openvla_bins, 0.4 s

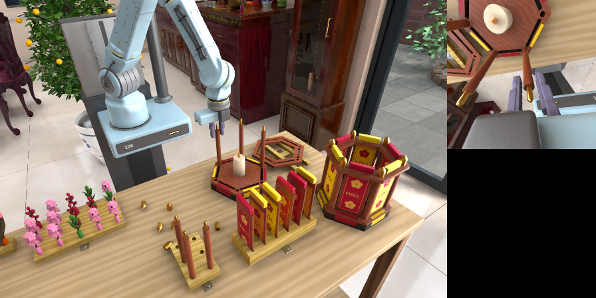R -11 -57 883, 4 82 57, -87 31 -39, 21. Camera 615, -4 -82 -57

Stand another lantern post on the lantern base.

128 106 96 128 128 128 90
